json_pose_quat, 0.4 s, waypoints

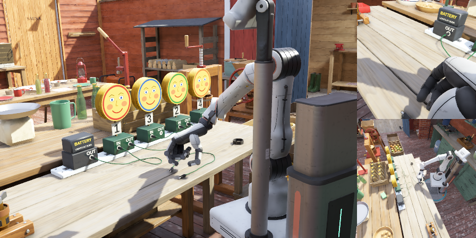R 364 187 44, -35 31 -88, 66 75 0, 21, tips 24 37 155, 24 96 156, 9 62 105, -14 57 93, -30 55 84. Base. Camera -825 866 609, 84 -47 -26, -50 -87 -3
{"arm": {"position": [0.364, 0.187, 0.044], "rotation": [0.228, -0.342, -0.908, -0.086], "gripper": 0.021, "thumb": [0.024, 0.037, 0.155], "index": [0.024, 0.096, 0.156], "middle": [0.009, 0.062, 0.105], "ring": [-0.014, 0.057, 0.093], "little": [-0.030, 0.055, 0.084]}, "base": [0.000, 0.000, 0.000]}

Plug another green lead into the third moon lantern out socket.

{"arm": {"position": [0.354, 0.189, 0.022], "rotation": [0.238, -0.313, -0.917, -0.075], "middle": [0.009, 0.062, 0.106], "ring": [-0.014, 0.057, 0.094]}}
